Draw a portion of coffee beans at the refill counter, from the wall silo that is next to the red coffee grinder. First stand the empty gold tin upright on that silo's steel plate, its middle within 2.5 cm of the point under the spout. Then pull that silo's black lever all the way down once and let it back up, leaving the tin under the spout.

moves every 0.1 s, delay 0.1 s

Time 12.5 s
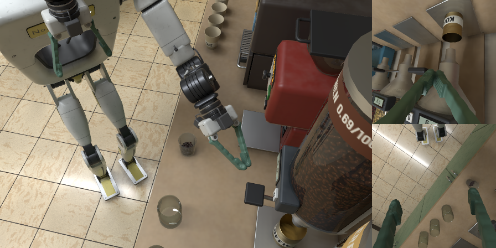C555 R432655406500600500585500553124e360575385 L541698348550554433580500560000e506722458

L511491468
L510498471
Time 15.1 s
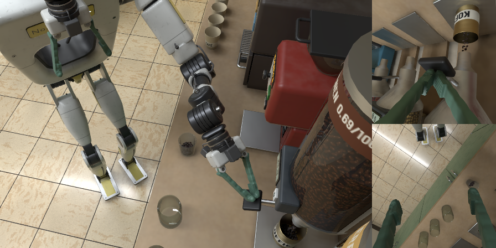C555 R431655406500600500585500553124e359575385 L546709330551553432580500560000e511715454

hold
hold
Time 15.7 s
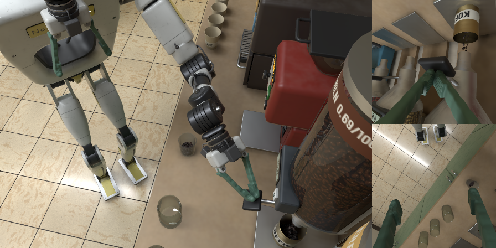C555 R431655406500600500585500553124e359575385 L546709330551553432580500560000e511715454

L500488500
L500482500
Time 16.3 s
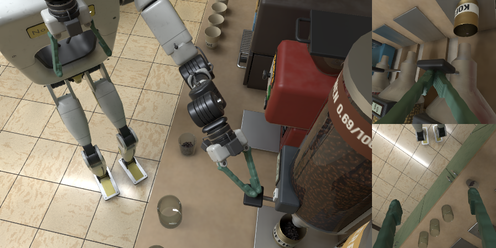C555 R432655406500600500585500553124e359575385 L546700331551554433580500560000e509712450

L487482516500500500540
L481486524500500500540
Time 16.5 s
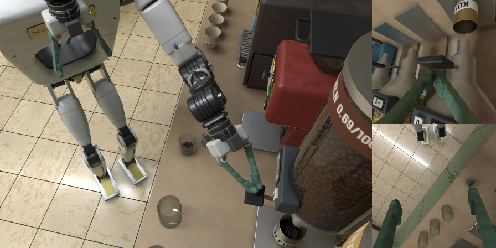C555 R432655406500600500585500553124e359575385 L545695332551554433580500560000e509711449

L477493530500499500540
L475498533500499500540
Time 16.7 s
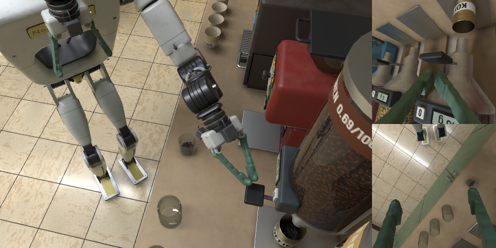C555 R432655406500600500585500553124e359575385 L541692337550554433580500560009e507714450

L476502531501500500540
L479503527501500500540
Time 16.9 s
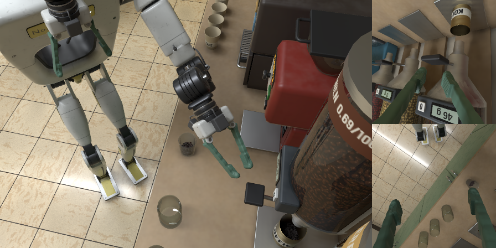C555 R432655406500600500585500553124e359575385 L535691344551554433580500560037e507717453

L483503522500500500540e493512508
L487503517500500501540e493510506
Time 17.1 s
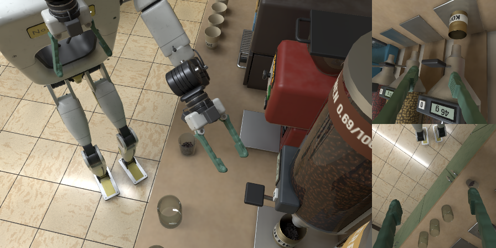C555 R432655406500600500585500553124e359575385 L531692350551554433580500560066e506720456

L493503510501500501540e496505503
L498502503501500500530e499501500
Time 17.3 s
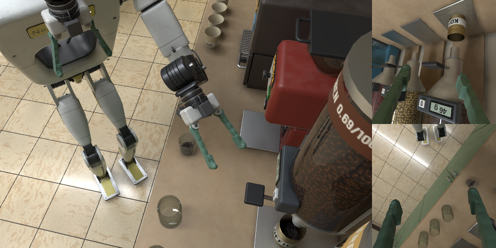C555 R432655406500600500585500553124e359575385 L528692355551554433580500560094e504723457

hold
hold
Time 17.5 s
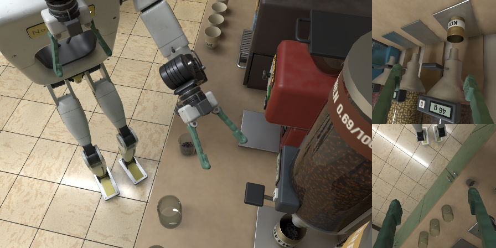C555 R432655406500600500585500553124e359575385 L527693355551554433580500560123e504723458

hold
hold
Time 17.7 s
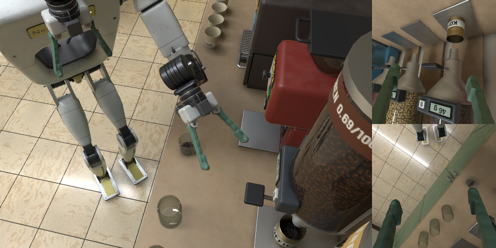C555 R432655406500600500585500553124e359575385 L527693355551554433580500560124e504723458

hold
hold
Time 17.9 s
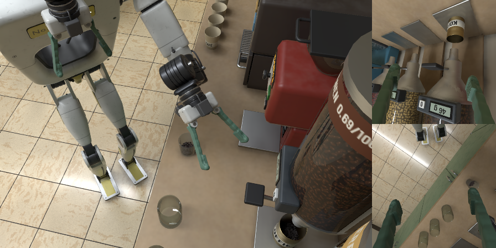C555 R432655406500600500585500553124e359575385 L527693355551554433580500560124e504723457

hold
hold
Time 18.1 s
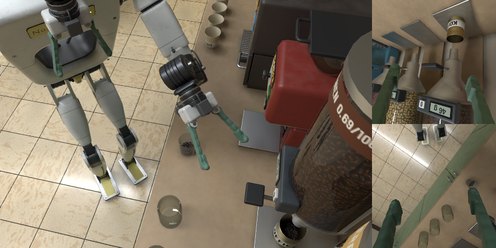C555 R432655406500600500585500553124e359575385 L527693355551554433580500560124e504723457

hold
hold
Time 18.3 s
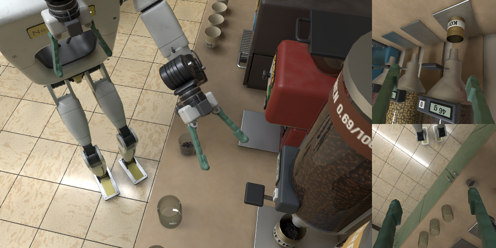C555 R432655406500600500585500553124e359575385 L527693355551554433580500560124e504723457

done
